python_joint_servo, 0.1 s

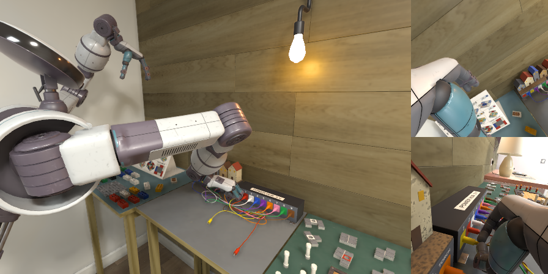R joints 124 22 -133 98 -124 98 -1, 781 -221 30, 46 -24 -85, 0 -96 27, 0, tips 23 49 134, 27 68 136, 9 54 92. L joints 139 54 -55 111 92 -115 55, 543 251 647, 0 0 -100, -100 0 0, 119, tips 21 14 152, 30 -130 154, 6 -130 154. Torso joints 462. Base. Camera -18 -770 570, 71 67 -22, 69 -73 -2
right.servo_j([2.156, 0.392, -2.314, 1.712, -2.156, 1.707, -0.026])
right.gripper.move(0.000)
right.move_thumb(0.023, 0.049, 0.134)
right.move_index(0.027, 0.068, 0.136)
right.move_middle(0.009, 0.054, 0.092)
left.servo_j([2.434, 0.937, -0.967, 1.933, 1.599, -2.013, 0.964])
left.gripper.move(0.119)
left.move_thumb(0.021, 0.014, 0.152)
left.move_index(0.030, -0.130, 0.154)
left.move_middle(0.006, -0.130, 0.154)
torso.move(0.462)
base.move(0.000, 0.000, 0.000)

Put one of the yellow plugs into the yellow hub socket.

right.servo_j([2.153, 0.387, -2.312, 1.687, -2.155, 1.697, -0.043])
right.move_thumb(0.024, 0.051, 0.131)
right.move_index(0.028, 0.063, 0.133)
right.move_middle(0.009, 0.054, 0.090)
left.servo_j([2.432, 0.936, -0.968, 1.931, 1.597, -2.011, 0.962])
